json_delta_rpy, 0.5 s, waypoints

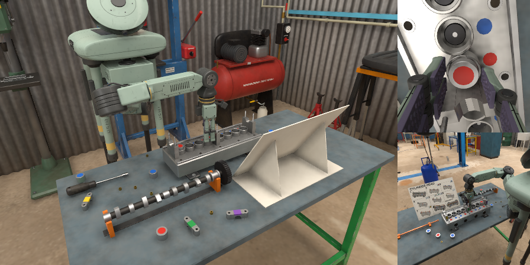R 542 189 118, 1 0 -100, -97 24 0, 41. Base. Camera 1382 -326 652, -77 43 -47, 50 86 -3

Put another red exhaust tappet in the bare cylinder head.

{"arm": {"position": {"x": 6.3, "y": -8.3, "z": 82.4}, "rotation": {"roll": 0.1, "pitch": -0.1, "yaw": 0.9}}, "base": {"forward": 0.0, "left": 0.2, "turn_left": 0.0}}
